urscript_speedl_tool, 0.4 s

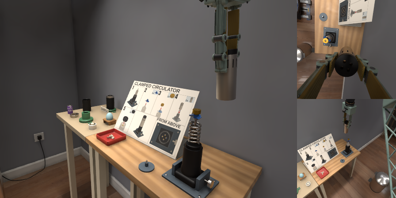R 238 5 526, 13 99 4, 74 -13 66, 56. Camera 395, 1 23 97, 100 -3 0

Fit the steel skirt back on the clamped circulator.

speedl(in_tool([0.063, -0.152, -0.027, 0.16, 0.15, -1.41]), a=5)
rq_move(187)
